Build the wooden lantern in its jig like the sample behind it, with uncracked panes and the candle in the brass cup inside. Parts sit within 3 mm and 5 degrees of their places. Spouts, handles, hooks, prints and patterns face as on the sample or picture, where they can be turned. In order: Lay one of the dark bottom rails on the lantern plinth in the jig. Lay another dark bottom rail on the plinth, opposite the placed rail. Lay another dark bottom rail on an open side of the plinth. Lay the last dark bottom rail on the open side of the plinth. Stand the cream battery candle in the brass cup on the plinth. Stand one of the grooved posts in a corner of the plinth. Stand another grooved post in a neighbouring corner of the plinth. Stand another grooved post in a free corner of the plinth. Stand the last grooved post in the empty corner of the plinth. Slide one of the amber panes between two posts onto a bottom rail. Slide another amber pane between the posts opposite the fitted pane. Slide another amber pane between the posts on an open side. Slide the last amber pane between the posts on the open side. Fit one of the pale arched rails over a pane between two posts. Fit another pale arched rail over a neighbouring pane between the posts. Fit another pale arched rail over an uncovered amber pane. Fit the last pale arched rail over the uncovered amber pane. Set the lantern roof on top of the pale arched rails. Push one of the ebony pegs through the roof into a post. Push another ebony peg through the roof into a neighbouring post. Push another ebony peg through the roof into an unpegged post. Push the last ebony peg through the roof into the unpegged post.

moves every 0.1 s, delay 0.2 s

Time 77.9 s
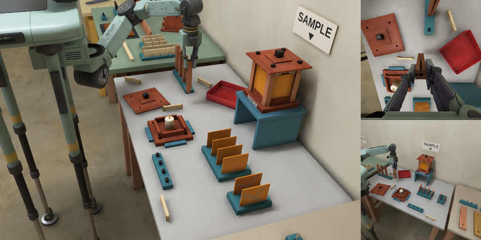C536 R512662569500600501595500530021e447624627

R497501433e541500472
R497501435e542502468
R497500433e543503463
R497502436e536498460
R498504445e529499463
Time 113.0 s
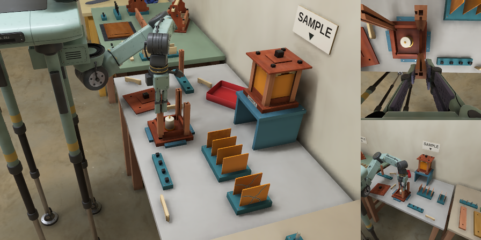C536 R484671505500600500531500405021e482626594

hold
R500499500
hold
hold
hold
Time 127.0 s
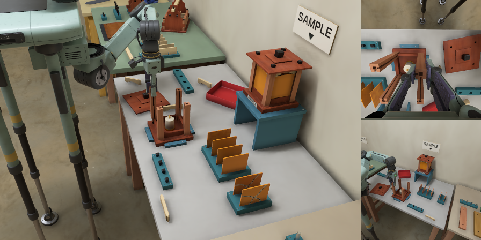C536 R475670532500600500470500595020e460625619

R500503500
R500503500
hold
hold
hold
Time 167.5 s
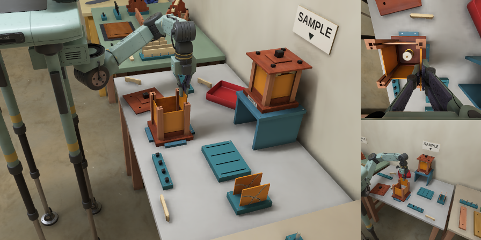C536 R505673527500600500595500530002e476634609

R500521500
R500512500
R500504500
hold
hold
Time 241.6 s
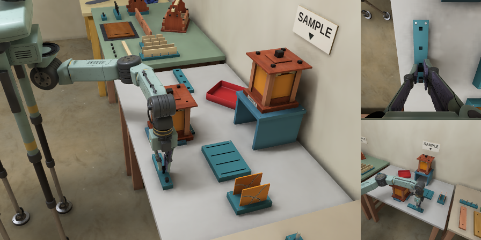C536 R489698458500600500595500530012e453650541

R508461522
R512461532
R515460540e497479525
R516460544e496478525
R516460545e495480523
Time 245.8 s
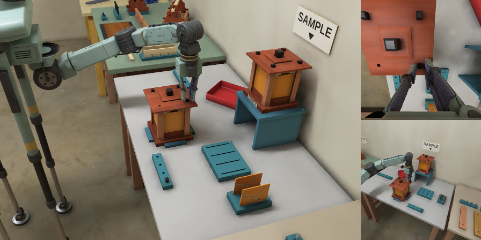C536 R510663514500600500595500530019e449635572

hold
hold
hold
hold
hold
R500503500
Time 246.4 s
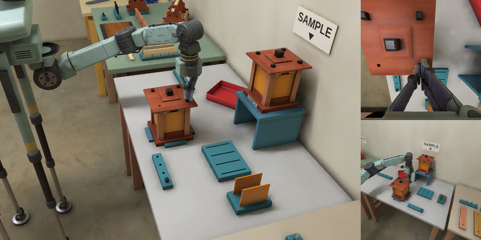C536 R510663514500600500595500530000e449635572

R500508500
R500511500e500502505
R500514500
R500516500
hold
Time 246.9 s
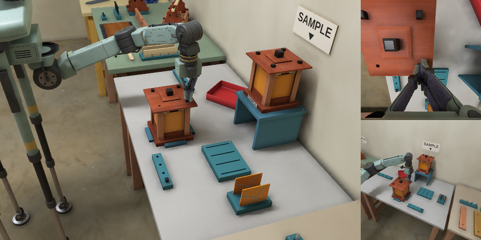C536 R509664514501600500595499530000e449635574

R501514500
R501511500
R501508500
R501506500
R500505500
R500504500
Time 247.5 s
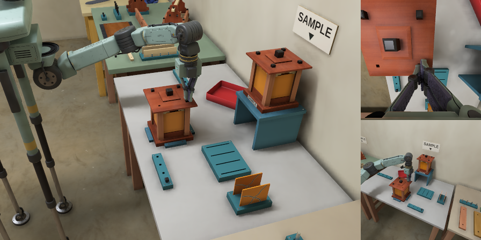C536 R509664514500600500595500530000e449635573

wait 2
R500501500
R500497499500500501521
R499491495500503500500
R497486489500508500500
R493488477500516500500
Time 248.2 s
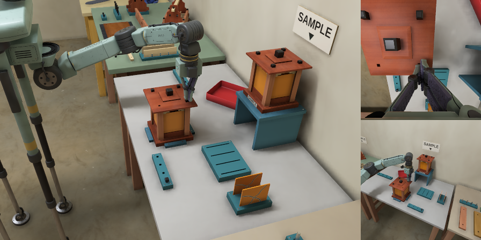C536 R509662513500600500596500528002e449634572

R490495463500525500500
R488503452500532500500e502501469
R486510446500537500500e502504466
R485521445500538499500e504510467
R484533444500538500500e504516467
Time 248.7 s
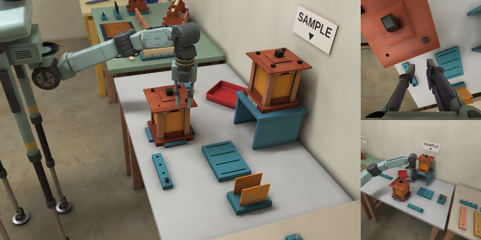C536 R504661493500600500598500480027e450633557

R485540445500538500500e504520467
R485543444499539500500e502522466
R485544444499538500500
R486544448500536499500
R488540458499529499500
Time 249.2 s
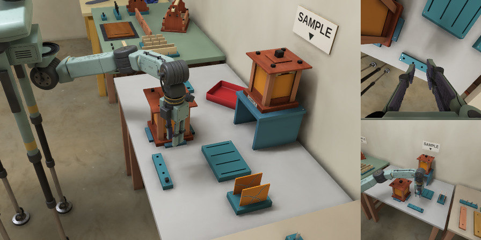C536 R496682462499600501560501420027e451644537

R491536469499521500500
R496526483499512500500
R499517493
R500507499
R500502501500500500500
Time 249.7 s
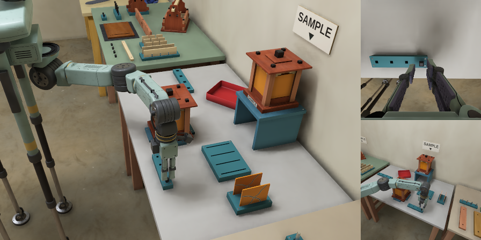C536 R492699448500600500529500404027e450653526

hold
hold
R500504499
R501509499500499500500e500502501
R501511500e501503501
R500509500e501502501
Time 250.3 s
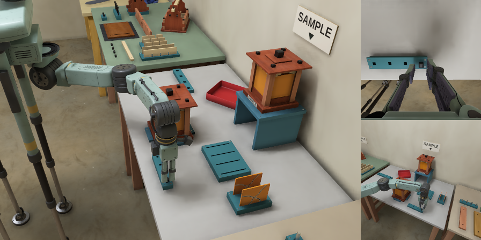C536 R492700448500600500529500404027e450654527

R500506500
hold
hold
R500500500500500500480
hold
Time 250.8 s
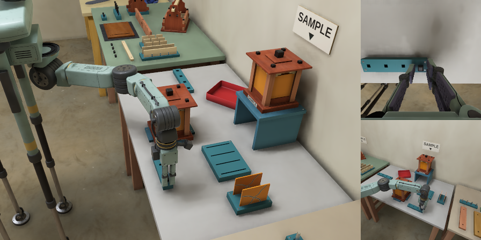C536 R492704448500600500530500405027e451655527

hold
hold
hold
hold
hold
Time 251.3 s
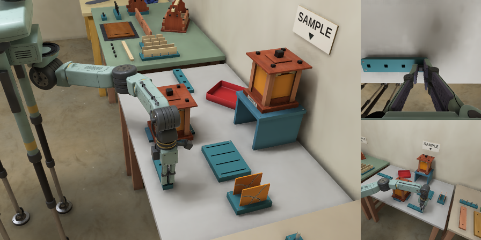C536 R492704448500600500530500405012e451655527

hold
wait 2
R500496500
R500491500
R500484500
R500477501
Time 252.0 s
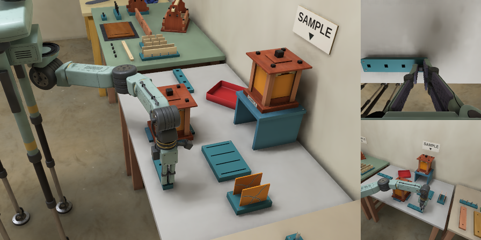C536 R492703448500600500530500405012e451654527

R499469506
R498464514
R496460528e504479527
R494459541e506479540
R493458551e504476550
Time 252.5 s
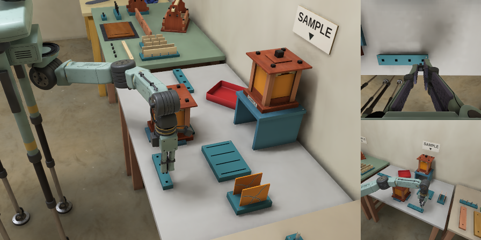C536 R492687452500600500530500405012e451646532

R493459555e498471554
R492459557e495473551
R492460558e492479550
R492464557e491483547
R492471554e490488543
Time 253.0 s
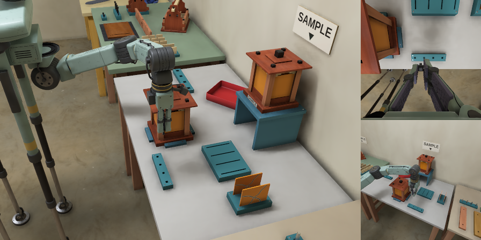C536 R487665480501600500530499405012e450632560

R493485547e491496539
R495500536e494503532
R498510522
R499512509500499501500
hold
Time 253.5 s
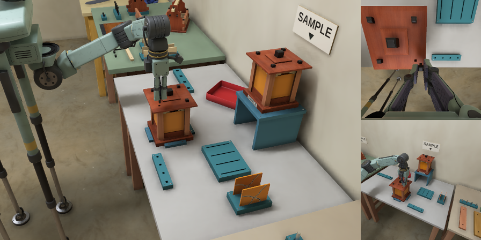C536 R484656505500600500530500405012e446631579

R500503501
hold
R500500500
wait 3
R500500499
hold
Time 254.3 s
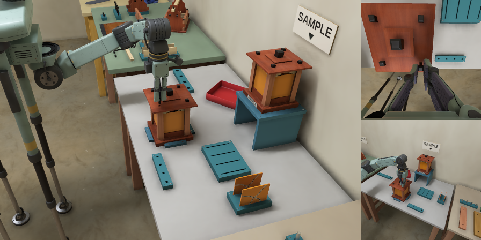C536 R483659506500600500531500405012e446632580

hold
hold
R501503501
R501506501500501500500
R501508501
R500508500
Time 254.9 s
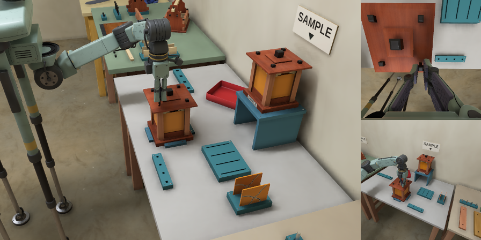C536 R484660506500600500530500405012e446633580

R500509500
R501510500
R501510500e498499504
R500509500e497495504
R500506500e498497503
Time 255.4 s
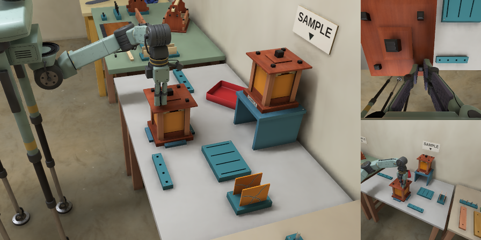C536 R484665506499600500530500405012e446635582

hold
hold
R500501500500500500510
R500501500500500500507
hold
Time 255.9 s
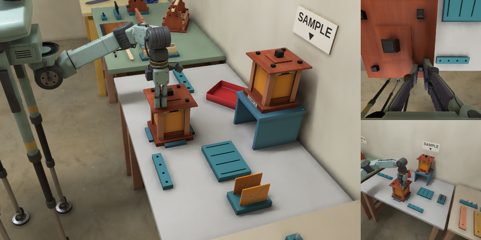C536 R484666506500600500530500405012e446634583

hold
R500498500
R500495500
R500493499
R500494499
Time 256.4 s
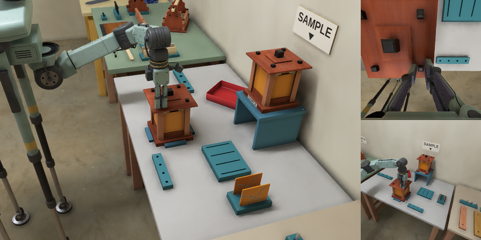C536 R484665506500600500530500405019e446633582

R500495499
hold
hold
R500500500500500500481
hold
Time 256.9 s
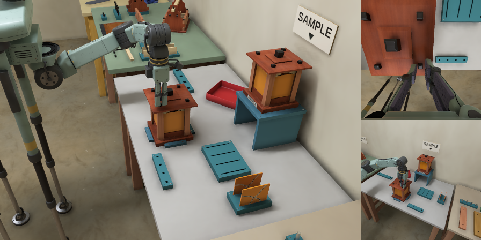C536 R484663506500600500530500405019e446633581

hold
hold
hold
hold
R500501500
